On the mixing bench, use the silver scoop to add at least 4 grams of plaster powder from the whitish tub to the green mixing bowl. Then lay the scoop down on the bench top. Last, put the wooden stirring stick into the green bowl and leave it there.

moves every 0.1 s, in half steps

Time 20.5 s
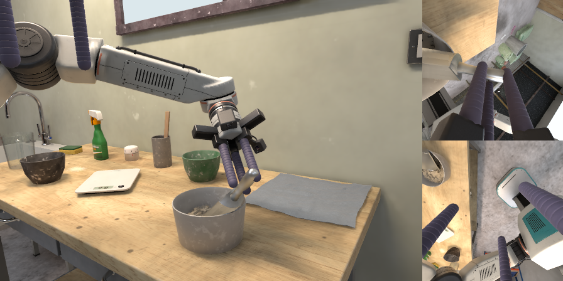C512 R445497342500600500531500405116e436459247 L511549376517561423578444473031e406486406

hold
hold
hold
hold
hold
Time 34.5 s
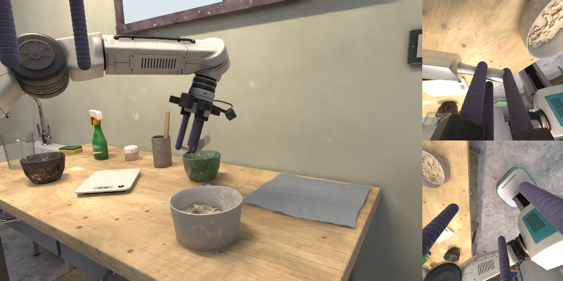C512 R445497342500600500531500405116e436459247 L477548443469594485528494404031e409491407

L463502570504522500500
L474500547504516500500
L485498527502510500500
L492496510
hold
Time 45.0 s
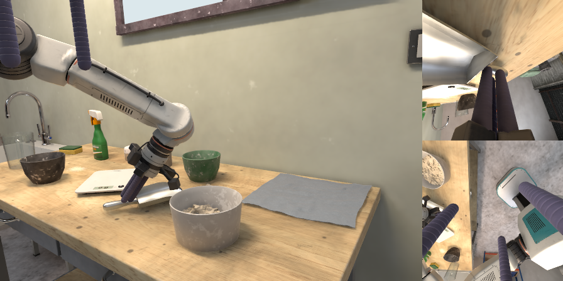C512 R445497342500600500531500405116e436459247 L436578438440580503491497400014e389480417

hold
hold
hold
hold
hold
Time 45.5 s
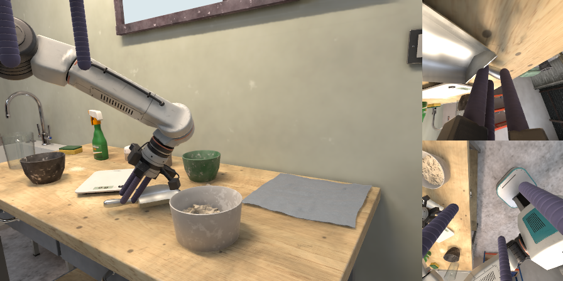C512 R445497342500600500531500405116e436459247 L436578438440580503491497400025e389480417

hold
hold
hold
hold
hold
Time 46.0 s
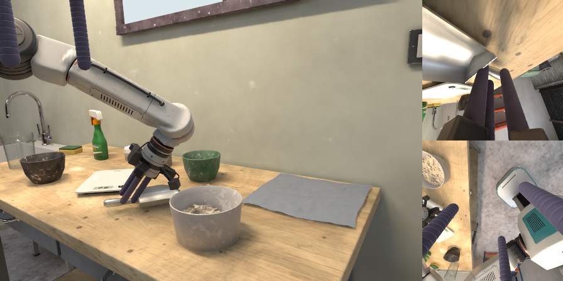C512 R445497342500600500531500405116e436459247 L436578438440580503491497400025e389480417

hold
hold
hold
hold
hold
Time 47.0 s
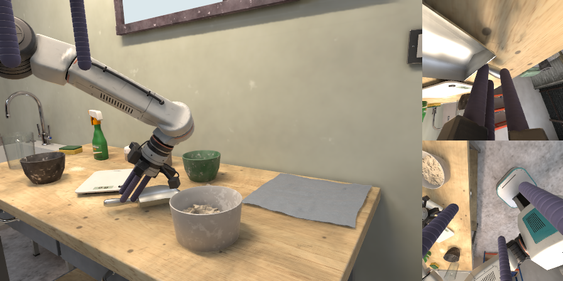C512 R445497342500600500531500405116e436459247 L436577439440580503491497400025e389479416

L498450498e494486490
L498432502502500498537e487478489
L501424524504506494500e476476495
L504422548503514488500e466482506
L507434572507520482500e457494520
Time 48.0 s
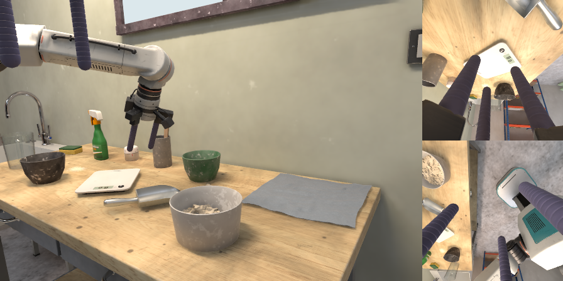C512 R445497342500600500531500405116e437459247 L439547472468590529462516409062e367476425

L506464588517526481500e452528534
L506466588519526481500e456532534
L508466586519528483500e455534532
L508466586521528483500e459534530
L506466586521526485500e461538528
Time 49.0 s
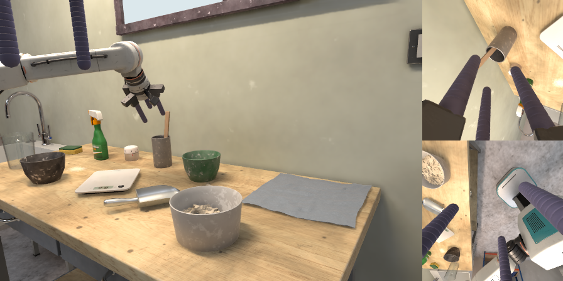C512 R445497342500600500531500405116e437459247 L443530521516574565436558449062e344494440

L514488589529522489500
L518506589527520489500
L522522577524516491500
L521530559520512493500
L516526537514508495500
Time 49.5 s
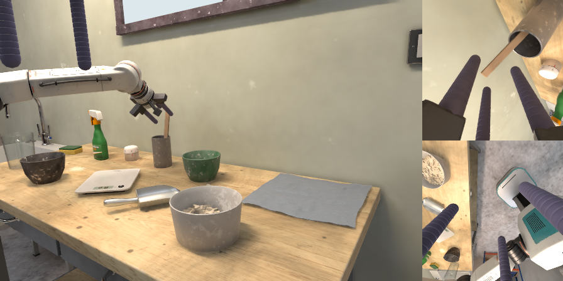C512 R445497342500600500531500405116e437459247 L448535542531558575435571472062e344503443

L511516519508506498500
L504506504
L500500498
hold
hold
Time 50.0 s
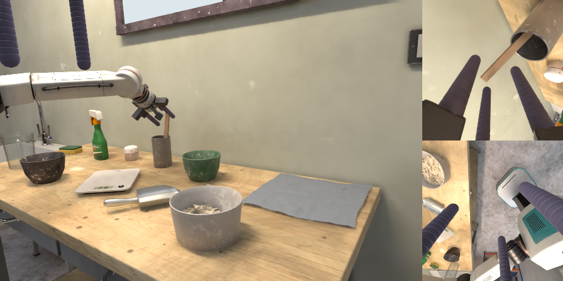C512 R445497342500600500531500405116e437459247 L449536544532556576435572475062e345504444

hold
hold
L502502502500498500500
L504506508502494500500
L507514518502494500500
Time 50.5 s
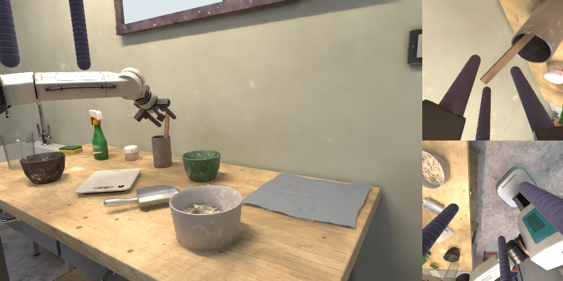C512 R445497342500600500531500405116e437459247 L451538546531556577436572473062e347503443

L509518526502494500500
L509518528e544508500
L509516524e540512502
L505512518500500500500
L503506512
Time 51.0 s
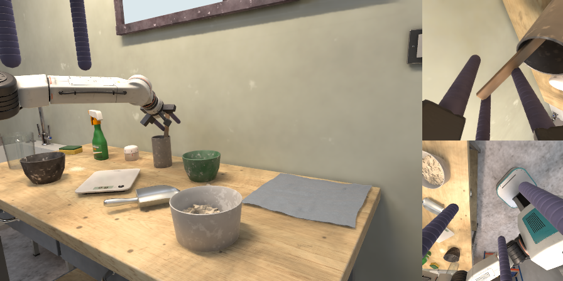C512 R445497342500600500531500405116e437459247 L453543554529556578436572472062e356504443

L500502504
hold
hold
L498496496500500500460
L498496496500500500460
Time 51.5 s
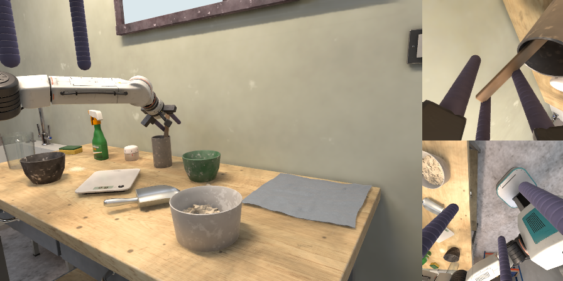C512 R445497342500600500531500405116e437459247 L453544554529556578436572472053e357505443

L498496496500500500460
L498496498500500500460
hold
L498496496
hold
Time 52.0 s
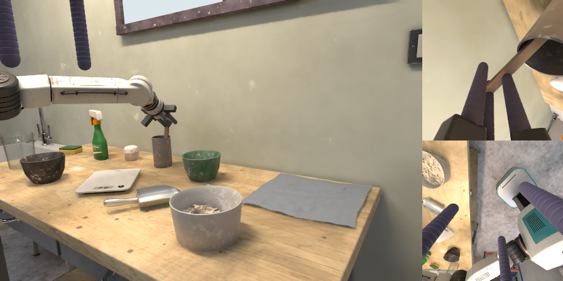C512 R445497342500600500531500405116e437459247 L453544554529556578436572472028e357505443

hold
L498484498
L496470500
L494446500
L494426502
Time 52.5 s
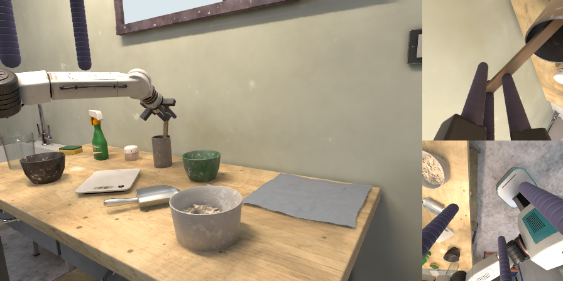C512 R445497342500600500531500405116e437459247 L453536555529556578436572472028e358503443

L494410504500498500500
L492402504
L492396504500498498500e541484484
L494396500498496496500e553486481
L507422482492488490500
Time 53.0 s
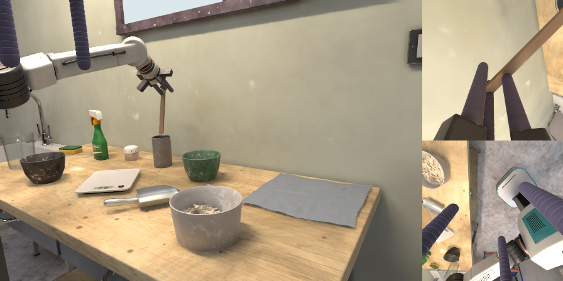C512 R445497342500600500531500405116e436459247 L452510557528557577439573468028e366497438

L526452459485482485500
L539492440479480483500
L545520432477480483500
L547534428475480483500
L545540428475480483500
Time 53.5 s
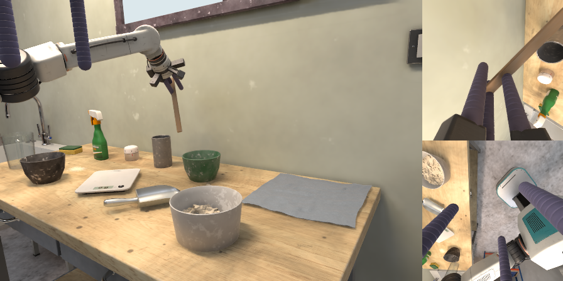C512 R445497342500600500531500405116e437459247 L464512540524568569460572444028e376493433

L545550428475480485500
L545558430475482487500e528516495
L535564444479488489500
L520566463486492493500
L509550478492496496500
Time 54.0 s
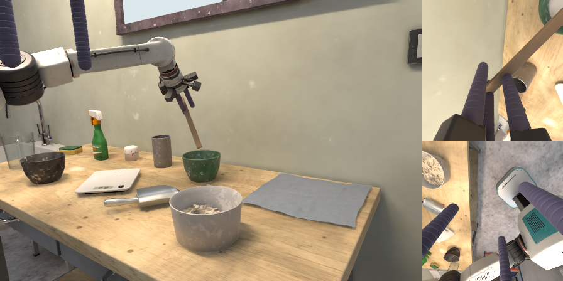C512 R445497342500600500531500405116e437459247 L474529527523577560475564427028e379495433

L503528486496498498500
L500510492498500498500
hold
hold
hold
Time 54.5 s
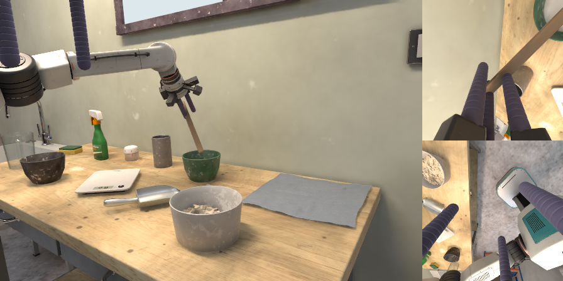C512 R445497342500600500531500405116e437459247 L474532526523578558475563426028e378495434

L498508496496500498500
L500522496494500496500
L498540496490500494500
L498552494486500493500
L500556492486500491500
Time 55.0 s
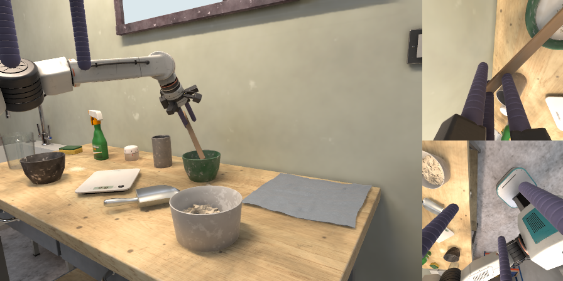C512 R445497342500600500531500405116e437459247 L475542525527582551478557421028e377499435

L500554492486500493500
L502546490488500495500
L502536490490500494500
L500530490492500494500
L500526490494500496500
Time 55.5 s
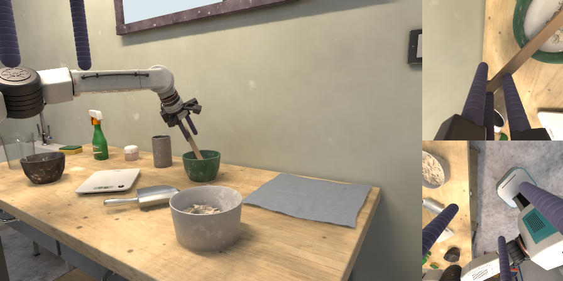C512 R445497342500600500531500405116e437459247 L475555524531585543481550415028e376503438

L502520492496500498500e504522504
L502514492498500498500e506518504
L498508494498500498500
hold
hold
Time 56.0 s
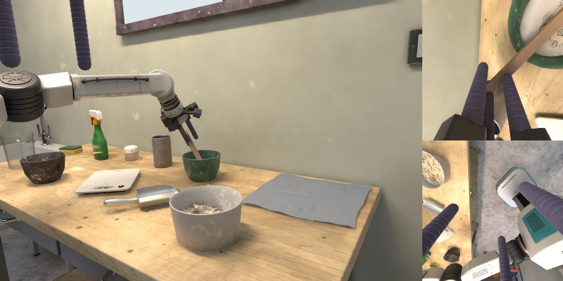C512 R445497342500600500531500405116e436459247 L476558523532585541482548414028e375506439

hold
hold
hold
hold
hold
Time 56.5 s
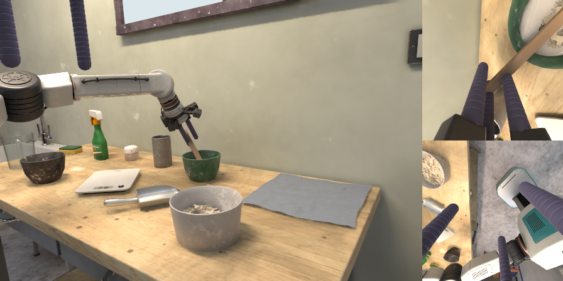C512 R445497342500600500531500405116e436459247 L476558523532585541482548414028e375506439

L498496496500500500534
hold
hold
hold
L498494496
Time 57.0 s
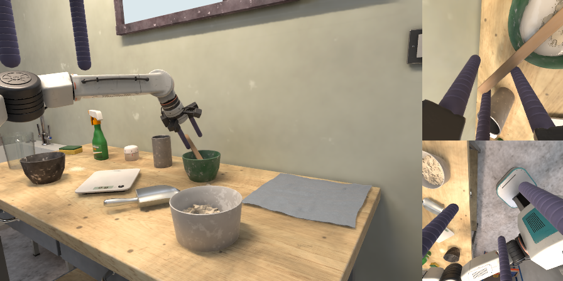C512 R445497342500600500531500405116e436459247 L476558523532585541482548414062e375506439

L496488492
L491478486
L483462479
L479446473
L476430469
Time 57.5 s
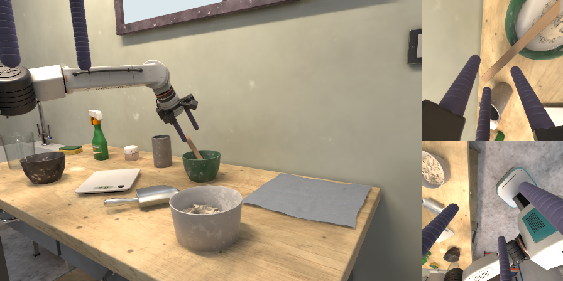C512 R445497342500600500531500405116e436459247 L473549519533585541482548414062e370501439

L476422469
L481426475
L485438481e498486494
L489458486
L494476492
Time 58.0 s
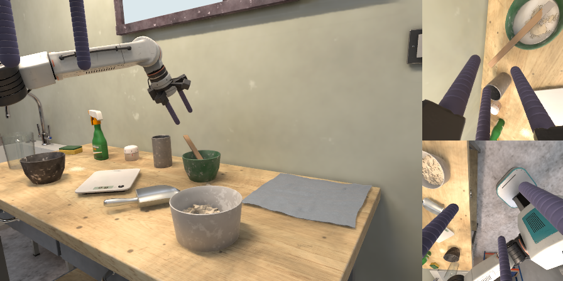C512 R445497342500600500531500405116e436459247 L469533514532585541482548414062e364495438

hold
L498494496
hold
hold
hold
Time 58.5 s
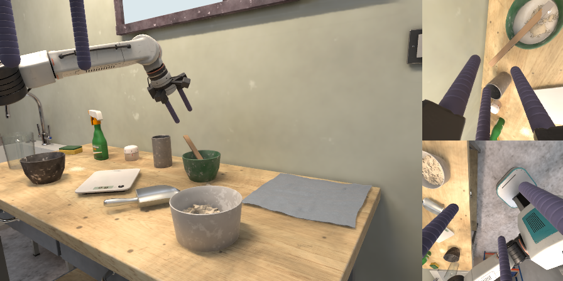C512 R445497342500600500531500405116e436459247 L469532514532585541482548414062e364495438

hold
hold
hold
hold
hold
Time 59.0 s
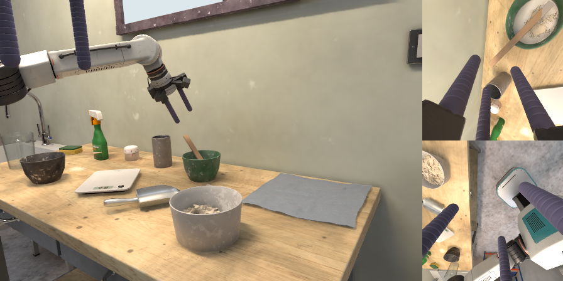C512 R445497342500600500531500405116e436459247 L469532514532585541482548414062e364495438

hold
hold
hold
hold
hold
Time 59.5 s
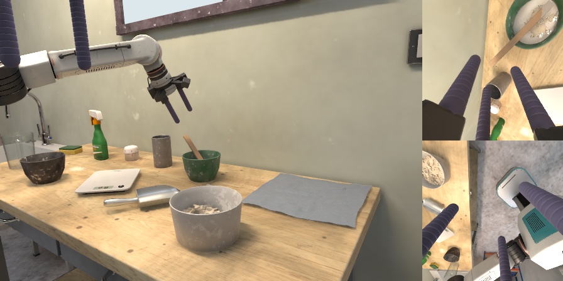C512 R445497342500600500531500405116e436459247 L469532514532585541482548414062e364495438

hold
hold
hold
hold
hold
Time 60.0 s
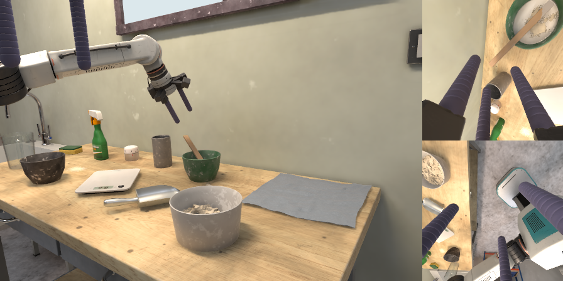C512 R445497342500600500531500405116e436459247 L469532514532585541482548414062e364495438

hold
hold
hold
hold
hold
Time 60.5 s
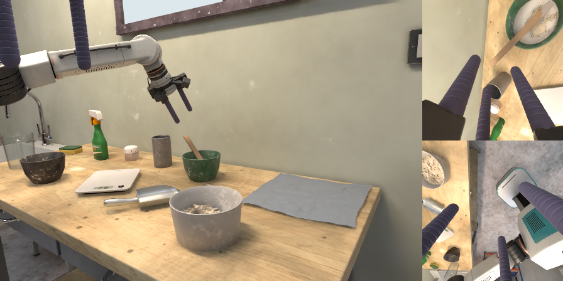C512 R445497342500600500531500405116e436459247 L469532514532585541482548414062e364495438

hold
hold
hold
hold
hold
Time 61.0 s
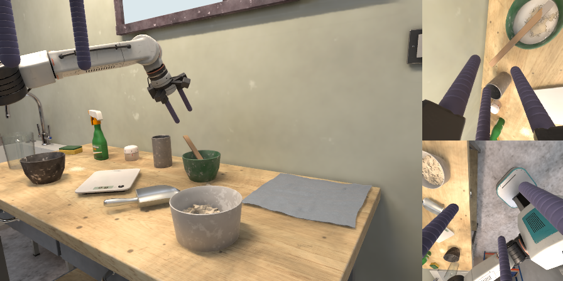C512 R445497342500600500531500405116e436459247 L469532514532585541482548414062e364495438

hold
hold
hold
hold
hold
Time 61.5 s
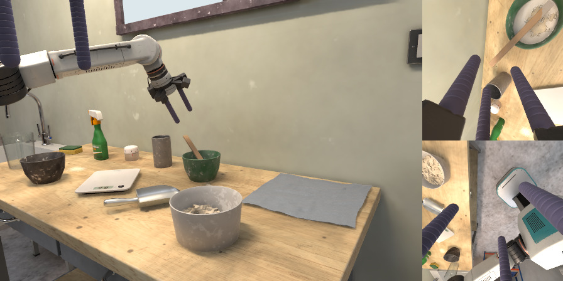C512 R445497342500600500531500405116e436459247 L469532514532585541482548414062e364495438

hold
hold
hold
hold
hold
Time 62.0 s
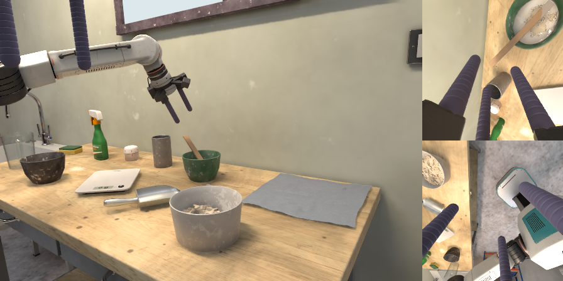C512 R445497342500600500531500405116e436459247 L469532514532585541482548414062e364495438

hold
hold
hold
hold
hold
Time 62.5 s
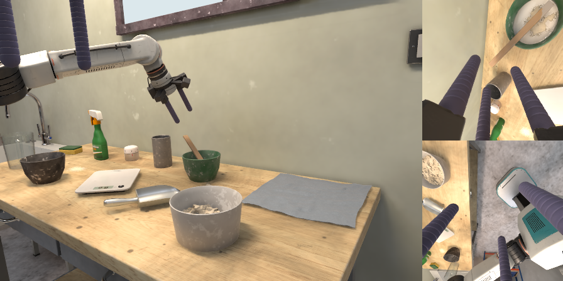C512 R445497342500600500531500405116e436459247 L469532514532585541482548414062e364495438

hold
hold
hold
hold
hold
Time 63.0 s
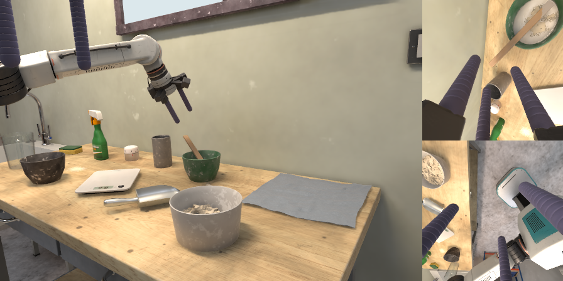C512 R445497342500600500531500405116e436459247 L469532514532585541482548414062e364495438

done
